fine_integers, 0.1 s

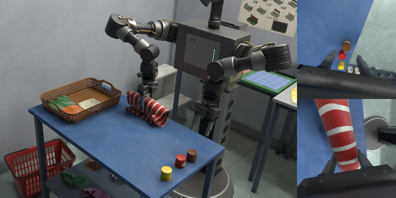R 394 -133 84, 0 0 -100, -100 0 0, 59. L 478 271 147, 26 0 -97, 1 100 0, 64. Base. Camera 1591 918 947, -67 -58 -47, -68 73 7
39394,-13274,8449,22220,-22205,-9,5949,47832,27052,14700,96,28788,-58,6450,0,0,0

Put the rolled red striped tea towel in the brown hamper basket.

40043,-13271,9835,22226,-22217,-17,4955,47794,27077,14692,95,28785,-60,6450,-2,1,4
